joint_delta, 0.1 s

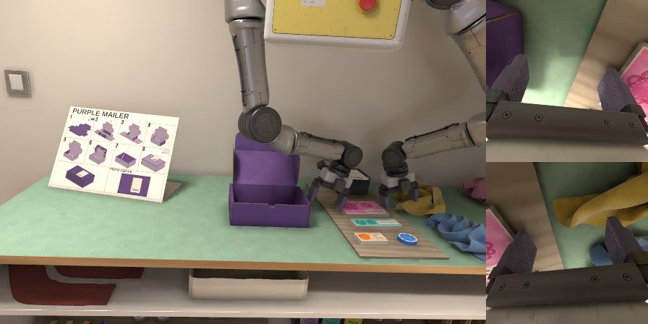R joints 13 45 -70 97 17 -72 42, 283 -304 46, 10 -27 -96, 36 -89 29, 94. L joints -5 -7 -55 76 -12 -95 78, 180 -54 42, -10 27 -96, 36 -89 -28, 94. Torso joints 752. Base. Camera -879 -10 466, 93 22 -29, 25 -97 7

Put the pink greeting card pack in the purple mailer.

R497491499487493505501500 L506489502472500517503500 B500500500
